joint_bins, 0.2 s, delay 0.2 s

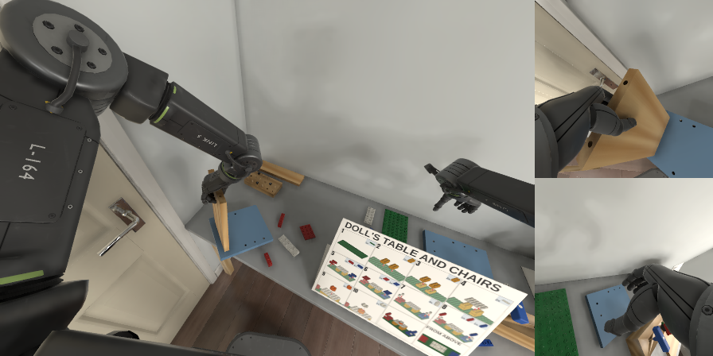R joints 83 58 -107 69 -128 71 -78, 565 -532 1004, -1 -5 -100, 26 -96 5, 64, tips 13 1 104, 17 78 105, 3 77 105, -11 78 102, -23 79 90. L joints 121 13 -146 104 -75 76 -17, 473 195 1070, 0 0 -100, 6 -100 0, 11, tips 20 -36 104, 18 -63 107, 3 -56 108, -11 -48 102, -23 -70 92. Torso joints 862. Base. Camera 135 8 1531, 68 8 -73, 12 -99 0

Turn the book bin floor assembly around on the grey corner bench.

128 128 128 128 128 128 128 201 128 128 128 128 128 128 128 128 128 128 128 128 128 128 128 129 132 127 134 107 120 113 0 128 128 128 128 128 128 128 128 128 128 128 128 128 128 128 128 128 128 128
